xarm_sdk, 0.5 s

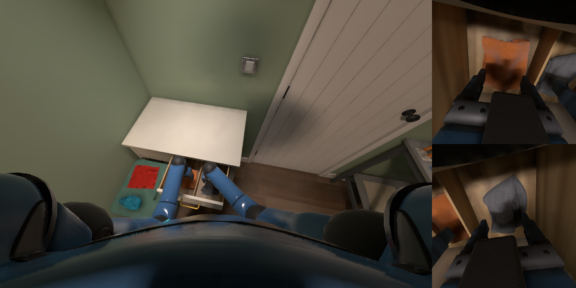R 382 41 727, 0 0 -100, -18 -98 0, 74. L 412 206 732, 0 0 -100, -18 -98 0, 78. Base. Head 1 58. Camera 98 2 1649, 53 1 -85, 2 -100 0
right.set_servo_cartesian([381.8, 40.5, 727.5, 180.0, -0.1, -10.6])
right.set_gripper_position(667)
left.set_servo_cartesian([412.3, 206.2, 732.1, 180.0, -0.1, -10.4])
left.set_gripper_position(702)
base.move(0.0, 0.0, 0.0)
head.move(1.4, 58.0)

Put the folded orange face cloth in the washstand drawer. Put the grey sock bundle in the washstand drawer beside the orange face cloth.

right.set_servo_cartesian([382.2, 40.7, 727.2, 180.0, -0.1, -10.6])
right.set_gripper_position(150)
left.set_servo_cartesian([412.6, 206.3, 731.7, 180.0, 0.0, -10.4])
left.set_gripper_position(237)
base.move(-0.1, 0.0, 0.0)
